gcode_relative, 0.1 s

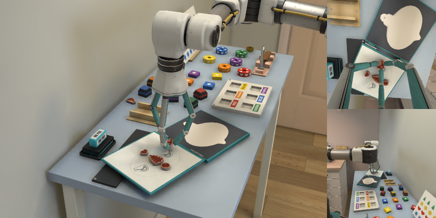R 518 95 47, 0 0 -100, -92 40 0, 20, tips 0 -17 200, 13 8 200, -15 8 199. Base. Camera 169 902 648, 36 -79 -50, -91 -41 0

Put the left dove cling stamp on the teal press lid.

G91 G1 X-1.3 Y2.6 Z-0.9 A0.4 B0.1 C1.0 S5.0
